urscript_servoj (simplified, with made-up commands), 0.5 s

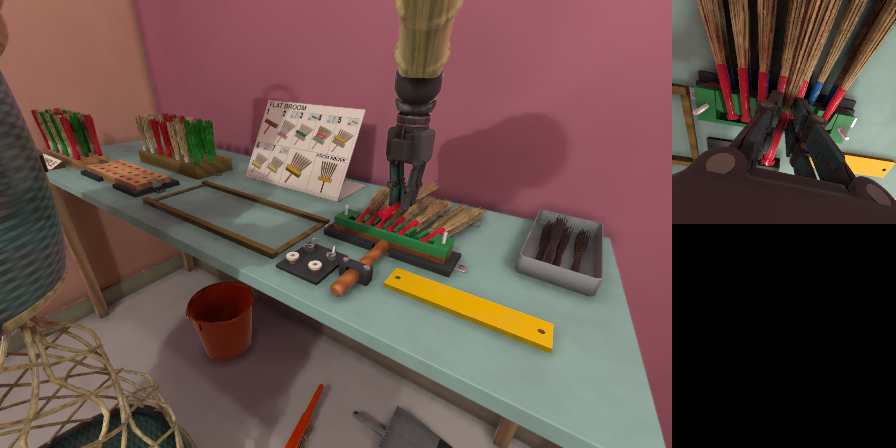R joints 138 39 20 104 -56 -53 26, 729 -360 105, 0 0 -100, 9 -100 0, 16. Torso joints 618. Base. Camera 175 -690 355, 65 62 -45, 70 -72 2
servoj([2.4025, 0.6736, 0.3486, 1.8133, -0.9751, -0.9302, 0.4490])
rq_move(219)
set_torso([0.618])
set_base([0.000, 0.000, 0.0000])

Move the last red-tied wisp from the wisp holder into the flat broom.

servoj([2.3206, 0.6873, 0.3447, 1.6784, -0.9576, -0.9326, 0.3716])
rq_move(226)
set_base([0.000, 0.000, 0.0003])
